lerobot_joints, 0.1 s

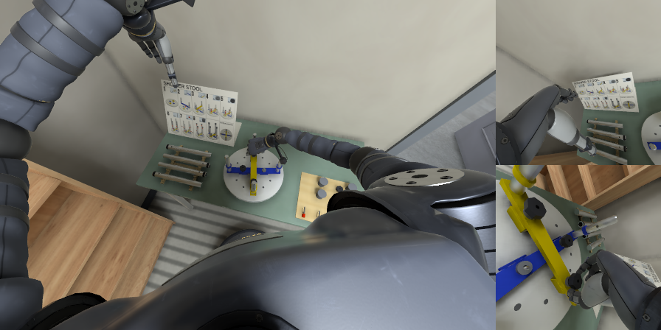R joints 29 40 -57 74 86 -35 -88, 532 -208 87, 37 -4 -93, 10 100 0, 20, tips 17 23 124, 15 70 125, 7 45 69, -10 40 63, -22 41 56. L joints 87 17 -67 91 52 -97 63, 603 24 539, 0 0 -100, -100 0 0, 96, tips 15 12 123, 21 -106 124, 4 -106 125, -13 -107 122, -28 -104 102. Torso joints 845. Base. Head -20 62. Camera 111 -22 820, 44 -16 -88, -34 -94 0
{"right_j1.pos": 29.1, "right_j2.pos": 40.2, "right_j3.pos": -56.6, "right_j4.pos": 74.0, "right_j5.pos": 86.5, "right_j6.pos": -34.9, "right_j7.pos": -87.6, "right_grip.pos": 20, "right_thumb_x.pos": 17.1, "right_thumb_y.pos": 22.8, "right_thumb_z.pos": 123.9, "right_index_x.pos": 14.8, "right_index_y.pos": 70.4, "right_index_z.pos": 125.0, "right_middle_x.pos": 6.8, "right_middle_y.pos": 44.5, "right_middle_z.pos": 69.4, "right_ring_x.pos": -9.5, "right_ring_y.pos": 40.4, "right_ring_z.pos": 63.0, "right_little_x.pos": -21.7, "right_little_y.pos": 40.5, "right_little_z.pos": 55.9, "left_j1.pos": 86.9, "left_j2.pos": 17.4, "left_j3.pos": -66.9, "left_j4.pos": 90.6, "left_j5.pos": 51.8, "left_j6.pos": -97.5, "left_j7.pos": 62.6, "left_grip.pos": 100, "left_thumb_x.pos": 15.1, "left_thumb_y.pos": 12.0, "left_thumb_z.pos": 123.1, "left_index_x.pos": 21.1, "left_index_y.pos": -105.7, "left_index_z.pos": 124.2, "left_middle_x.pos": 4.0, "left_middle_y.pos": -106.2, "left_middle_z.pos": 125.3, "left_ring_x.pos": -12.5, "left_ring_y.pos": -106.9, "left_ring_z.pos": 121.5, "left_little_x.pos": -28.1, "left_little_y.pos": -104.4, "left_little_z.pos": 102.2, "t1.pos": 845.3, "forward.pos": 0.0, "left.pos": 0.0, "turn_left.pos": 0.0, "pan.pos": -19.9, "tilt.pos": 62.0}

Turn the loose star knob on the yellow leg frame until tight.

{"right_j1.pos": 29.0, "right_j2.pos": 40.2, "right_j3.pos": -56.5, "right_j4.pos": 74.0, "right_j5.pos": 86.7, "right_j6.pos": -34.9, "right_j7.pos": -87.7, "right_grip.pos": 20, "right_thumb_x.pos": 3.1, "right_thumb_y.pos": 23.8, "right_thumb_z.pos": 123.9, "right_index_x.pos": 27.8, "right_index_y.pos": 68.4, "right_index_z.pos": 125.0, "right_middle_x.pos": 6.8, "right_middle_y.pos": 44.5, "right_middle_z.pos": 68.6, "right_ring_x.pos": -9.5, "right_ring_y.pos": 40.4, "right_ring_z.pos": 63.1, "right_little_x.pos": -21.3, "right_little_y.pos": 40.6, "right_little_z.pos": 55.2, "left_j1.pos": 86.9, "left_j2.pos": 17.4, "left_j3.pos": -66.9, "left_j4.pos": 90.5, "left_j5.pos": 51.8, "left_j6.pos": -97.5, "left_j7.pos": 62.6, "left_grip.pos": 100, "left_thumb_x.pos": 15.1, "left_thumb_y.pos": 12.0, "left_thumb_z.pos": 123.1, "left_index_x.pos": 21.1, "left_index_y.pos": -105.7, "left_index_z.pos": 124.2, "left_middle_x.pos": 4.0, "left_middle_y.pos": -106.2, "left_middle_z.pos": 125.3, "left_ring_x.pos": -12.5, "left_ring_y.pos": -106.9, "left_ring_z.pos": 121.5, "left_little_x.pos": -28.1, "left_little_y.pos": -104.4, "left_little_z.pos": 102.2, "t1.pos": 845.3, "forward.pos": 0.0, "left.pos": 0.0, "turn_left.pos": 0.0, "pan.pos": -19.8, "tilt.pos": 61.9}
